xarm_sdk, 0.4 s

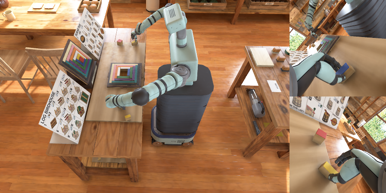R 401 -488 867, 0 0 -100, 58 -82 0, 34, tips 13 16 104, 17 63 106, 4 63 105. L 456 238 849, 0 0 -100, 21 98 0, 15, tips 13 -24 104, 18 -52 105, 4 -52 105. Base. Camera 256 1052 2048, 2 -60 -80, -100 -3 -1
right.set_servo_cartesian([400.6, -488.0, 866.6, -179.9, -0.2, 35.2])
right.set_gripper_position(360)
right.move_thumb(12.6, 16.1, 104.4)
right.move_index(17.3, 63.1, 105.6)
right.move_middle(3.6, 62.6, 105.1)
left.set_servo_cartesian([456.3, 238.4, 848.6, -179.9, 0.1, 168.0])
left.set_gripper_position(161)
left.move_thumb(13.1, -24.1, 104.1)
left.move_index(17.8, -51.6, 105.2)
left.move_middle(3.8, -52.4, 105.2)
base.move(0.0, 0.0, 0.0)

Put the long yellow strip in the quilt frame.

right.set_servo_cartesian([400.4, -488.0, 866.7, -179.9, -0.2, 35.2])
right.set_gripper_position(359)
right.move_thumb(12.4, 16.2, 104.4)
right.move_index(17.3, 63.0, 105.6)
right.move_middle(3.2, 63.4, 104.8)
left.set_servo_cartesian([456.3, 235.7, 856.5, -179.9, 0.1, 168.0])
left.set_gripper_position(3)
left.move_thumb(14.9, -41.0, 98.4)
left.move_index(16.8, -40.6, 101.2)
left.move_middle(3.8, -46.4, 102.2)
base.move(0.2, 0.1, 0.0)
